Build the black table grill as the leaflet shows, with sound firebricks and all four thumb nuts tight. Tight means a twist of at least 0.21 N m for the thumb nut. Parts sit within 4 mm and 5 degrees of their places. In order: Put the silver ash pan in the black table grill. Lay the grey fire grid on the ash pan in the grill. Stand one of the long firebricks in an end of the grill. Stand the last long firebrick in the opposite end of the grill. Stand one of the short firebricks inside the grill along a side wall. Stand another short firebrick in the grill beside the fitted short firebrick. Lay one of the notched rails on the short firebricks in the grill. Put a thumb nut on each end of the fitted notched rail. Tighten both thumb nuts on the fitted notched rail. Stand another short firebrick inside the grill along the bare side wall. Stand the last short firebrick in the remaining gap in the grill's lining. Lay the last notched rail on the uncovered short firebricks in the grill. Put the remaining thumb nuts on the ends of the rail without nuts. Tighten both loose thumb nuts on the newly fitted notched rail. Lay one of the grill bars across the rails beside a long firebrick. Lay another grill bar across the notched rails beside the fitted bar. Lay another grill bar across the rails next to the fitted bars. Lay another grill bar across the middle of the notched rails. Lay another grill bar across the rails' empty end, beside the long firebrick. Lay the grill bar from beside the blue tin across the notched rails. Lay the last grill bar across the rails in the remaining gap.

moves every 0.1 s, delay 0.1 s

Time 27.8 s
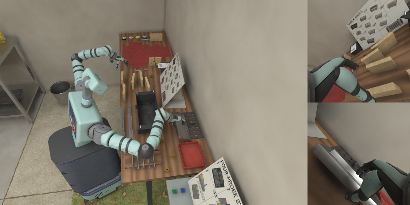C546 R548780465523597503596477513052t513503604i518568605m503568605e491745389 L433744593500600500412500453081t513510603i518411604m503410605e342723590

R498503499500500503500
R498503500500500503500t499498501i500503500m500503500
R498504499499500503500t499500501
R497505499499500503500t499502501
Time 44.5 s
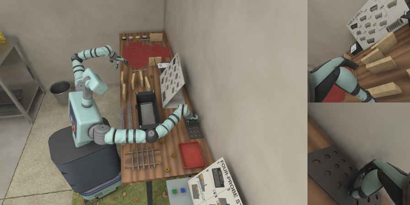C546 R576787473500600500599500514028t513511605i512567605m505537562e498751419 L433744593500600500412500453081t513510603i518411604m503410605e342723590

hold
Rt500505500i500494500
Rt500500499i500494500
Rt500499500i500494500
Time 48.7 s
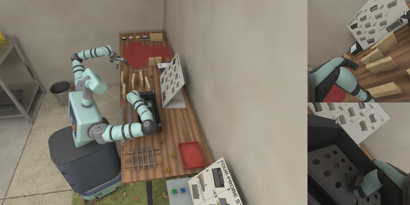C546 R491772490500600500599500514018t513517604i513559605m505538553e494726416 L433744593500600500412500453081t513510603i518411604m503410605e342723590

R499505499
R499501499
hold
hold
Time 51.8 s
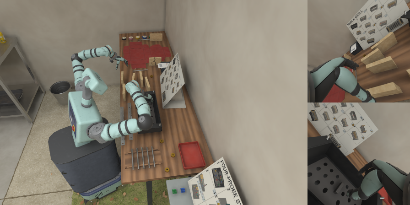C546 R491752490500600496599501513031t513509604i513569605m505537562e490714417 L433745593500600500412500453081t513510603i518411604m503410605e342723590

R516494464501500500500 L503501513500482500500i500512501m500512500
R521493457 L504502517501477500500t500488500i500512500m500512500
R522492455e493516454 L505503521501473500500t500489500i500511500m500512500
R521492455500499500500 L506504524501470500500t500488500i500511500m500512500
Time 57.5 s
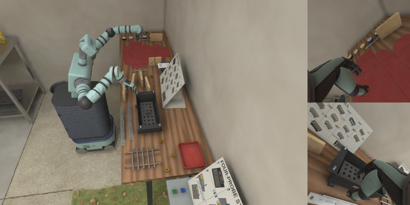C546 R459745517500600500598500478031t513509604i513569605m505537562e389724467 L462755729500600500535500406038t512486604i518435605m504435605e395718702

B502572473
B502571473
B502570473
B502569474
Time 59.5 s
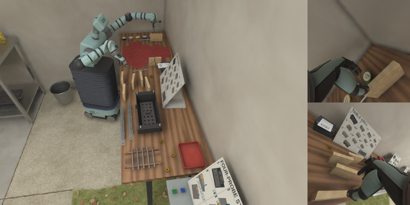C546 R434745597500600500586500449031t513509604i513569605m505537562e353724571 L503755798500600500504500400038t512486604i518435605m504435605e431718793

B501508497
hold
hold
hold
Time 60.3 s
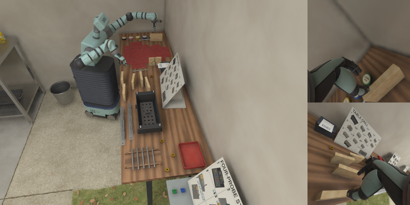C546 R434745599500600500586500448031t513509604i513569605m505537562e352724575 L504754800500600500503500400038t512486604i518435605m504435605e433718796

hold
hold
L504506497
L509515495500501500500
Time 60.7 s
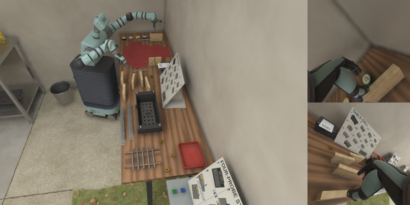C546 R434745599500600500586500448031t513509604i513569605m505537562e352724575 L505755800500600500503500400038t512486604i518435605m504435605e433718796

L508521496
L504520498500501499500
L501512499500501499500
hold
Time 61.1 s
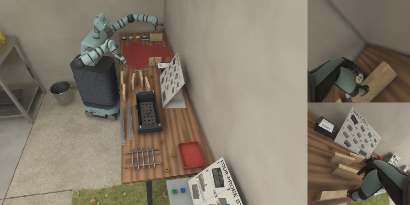C546 R434745599500600500586500448031t513509604i513569605m505537562e352724575 L508764798500600500502500400038t512486604i518435605m504435605e435723794

hold
hold
L499505500
L499513500t500498500i500503500m500502500
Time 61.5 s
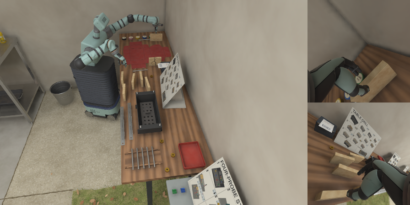C546 R434745599500600500586500448031t513509604i513569605m505537562e352724575 L508764798500600500501500400038t512486604i518435605m504435605e436723794

L499516499t501495500m500501500
L499514499t502484497i500510498m500505499
L498507500t500497500i500502500m500501500
Lt500503501i500499501
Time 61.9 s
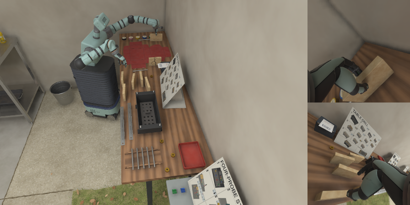C546 R434745599500600500586500448031t513509604i513569605m505537562e352724575 L509771797500600500501500400025t513477603i518441604m504438604e436726795

Lt499508502i500496501m500499501
Lt500501501i500502500m500502501
L499499500t500495500i500506500m500508500
Li500509500m500512500
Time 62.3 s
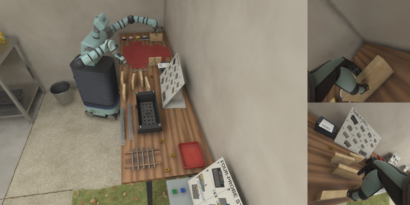C546 R434745599500600500586500448031t513509604i513569605m505537562e352724575 L508771798500600500501500400030t513482605i518440605m504439605e436726795

Lt500494500i500505500m500505500
Lt500495500i500506500m500505500
Lt500500499i500501500m500501500
Lt501485495i499512496m500507497
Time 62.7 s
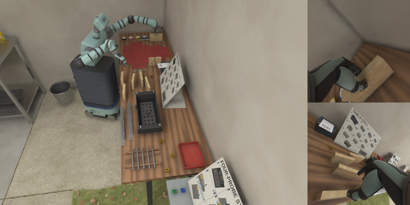C546 R434745599500600500586500448031t513509604i513569605m505537562e352724575 L509771798500600500501500400018t513476605i518446606m503446606e436726795

Lt503470486i499521490m500512494
Lt505461478i499526486m501515492
Li498526486m501514493
Lt505461477m501515493
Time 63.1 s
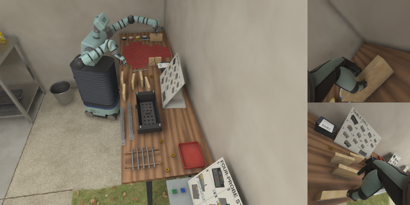C546 R434745599500600500586500448031t513509604i513569605m505537562e352724575 L509772798500600500501500400014t513475604i519449605m504448605e436726795

Lt505462478
Lt505464481i498525488m500514494
L498496500500501500500t504469485i498521490m499512495
L498487497500502501500t503472488i498519492m499511496
L497476494501503501500t503475490i498517493m499510496
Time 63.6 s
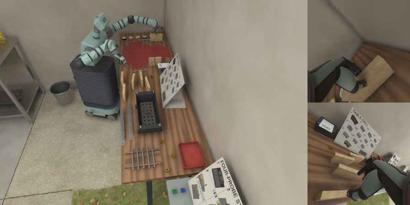C546 R434745599500600500586500448031t513509604i513569605m505537562e352724575 L508771797499600500501500400014t513475604i519448605m504448605e436726795

L493465486502504501500t502478491i499515494m500509496
L490457479502505502500t502480493i502514495m500507497
L490455476501506502500t500482493m500506497
L490457475501507502500i501513495e497473480
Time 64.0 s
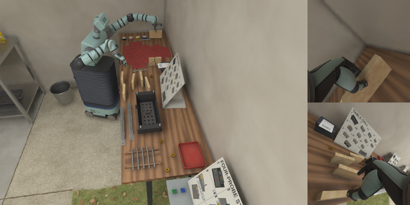C546 R434745599500600500585500448031t513509604i513569605m505537562e352724575 L506756791497600502494502400014t514475604i517448605m503449605e435720793

L490459475502507503500e495469475
L490459476502506502500t500478492i500515494e496473474
L490464477502504502500t501474489i499517493m501509496e496482477
L492471481502503502500t502473488i499518492e499488478
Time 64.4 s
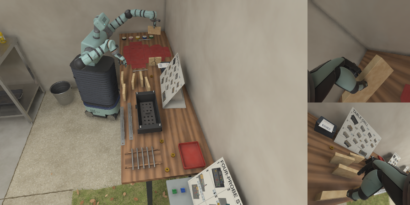C546 R434745599500600500585500448031t513509604i513569605m505537562e352723575 L502740780494600505484504401015t513475604i518448605m503448605e432707785

L495482489501502501500t502471488i499520492m501511496e499492485
L497493497500501500500
Li495518493m500512495
Lt505473489i493513494m499512494
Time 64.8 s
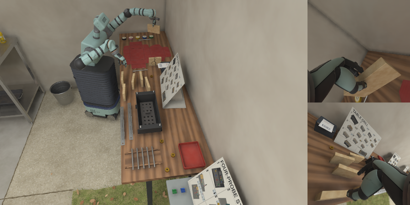C546 R434745599500600500586500448031t513509604i513569605m505537562e352723575 L501734776493600507481505402014t510476604i524452605m505447606e431702780

Lt507478493i494509496m499510496
Lt507482495i500509497m499508497
Lt505485496i500509497
L497497500t502486496i500509497m500505498
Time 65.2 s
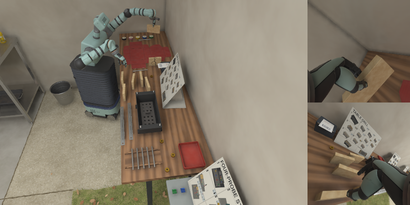C546 R434745599500600500586500448031t513509604i513569605m505537562e352724575 L501735776493600507481505402015t514476605i518448606m503449606e431702780

Lt500489497i499508497m501504498
Lt499490497i499507497m501503498
Lt500489497
Lt500485496i499510497m500505498
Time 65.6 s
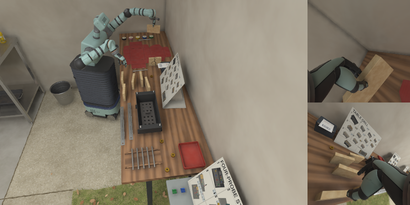C546 R434745599500600500586500448031t513509604i513569605m505537562e352724575 L501735776493600507481505402016t514477605i518448605m503449605e431702780

Lt501478492i499514495m500507497 B500499500
Lt502475490i499516494m500509496 B500496501
Lt502476491 B501492501
Lt501478492i500515494m501508497 B501488502
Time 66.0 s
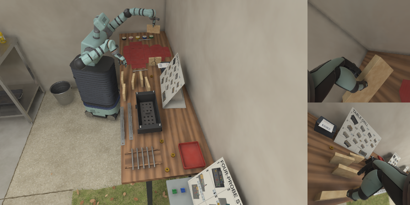C546 R434745599500600500586500448031t513509604i513569605m505537562e352724574 L501735776493600506481505402014t514475604i517448606m503449605e430702779

Lt501479492 B502484503
Lt501480493i500514495m501507497 B502479503
Lt501482494i499512496m500507497 B502475504
Lt500483494i499511496m500506497 B503471505
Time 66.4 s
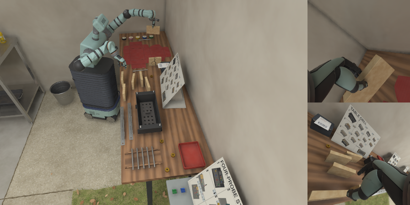C546 R435745592500600500586500449031t513509604i513569605m505537562e353724567 L500735769493600506482505402015t514476605i518448606m504449606e429702773

L497496499t500484495 B504467505
Lt500485495i499510496 B504463506
B504460507
Lt500484495i499510496 B504457507
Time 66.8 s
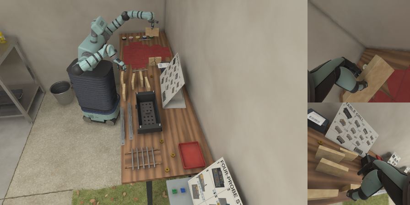C546 R435745578500600500587500451031t513509604i513569605m505537562e354724553 L497735757493600506484505401015t513476605i517448605m503449605e427702761

Lt501481494i500512496 B505453508
Lt501477492i500515495m501508497 B505450508
Lt501476491i500515494m501508496 B505447509
Lt501477491 B506443509
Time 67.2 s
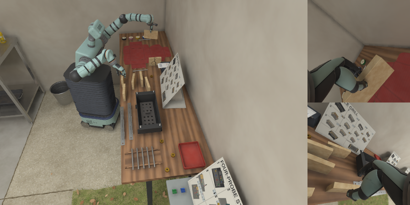C546 R436745559500600500588500453031t513509604i513569605m505537562e355723533 L494735739493600506486505401015t513476605i518448606m504449606e424702742

Lt501479492i499514494m500508496 B506441510
B506439510
Lt502480493i498512495 B507436510
B507434511
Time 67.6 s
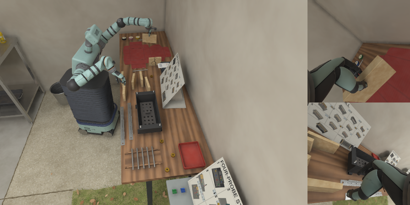C546 R438745536500600500590500455031t513509604i513569605m505537562e358724508 L490735718493600506489505401015t512476604i519449605m504448605e420702719

Lt503479492 B507433511
B507431511
Lt503478492i499514495 B507429512
B508428512
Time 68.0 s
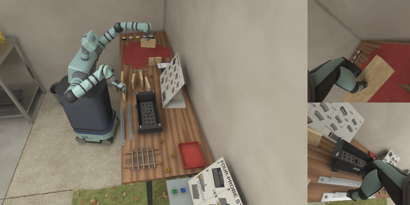C546 R442745509500600500591500459031t513509604i513569605m505537562e363724479 L487735693492600506493505400015t513476604i518449605m504449605e417702692

Lt502477491i499515494m500509496 B508428512
B508427512
B508426512
Lt502478492m500508497 B508426512
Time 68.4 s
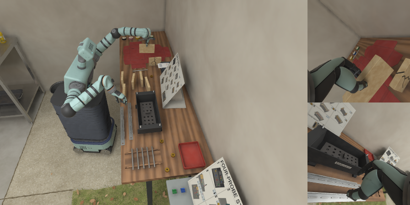C546 R447745481500600500593500462031t513509604i513569605m505537562e369724448 L485735666492600505497505400014t513476604i516448605m503449605e415702663

B507426512
B507426512
Lt501479493i501514495m501507497 B508427512
Lt501480493i501513495 B508428512
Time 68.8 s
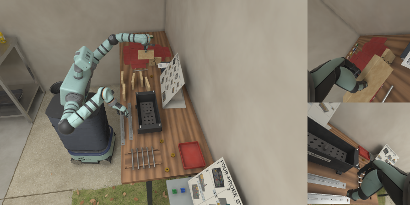C546 R452745452500600500594500466031t513509604i513569605m505537562e375724417 L484735639492600505500505400014t513476604i516448605m503449605e414702633

Lt500481493m501506497 B508429512
Lt500482494i499512496 B508430512
Li499511496 B507432511
B506434511
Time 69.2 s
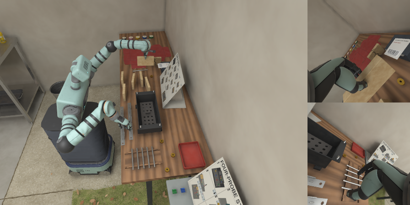C546 R459745426500600500595500469031t513509604i513569605m505537562e384724387 L484735613492600505504505400015t512476604i518449605m503448606e414702605

Lt501481494i499512496 B507435511
B507437510
B506440510
B506443510
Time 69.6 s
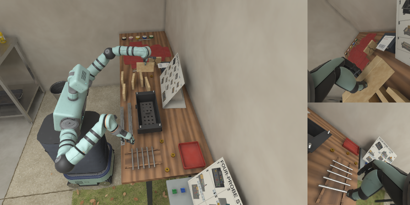C546 R466745401500600500596500472031t513509604i513569605m505537562e392723360 L484735589492600505507505400015t512476605i517449606m503448605e415702578

B506446509
Lt501483494i500511496 B505448508
B505451508
B505455508
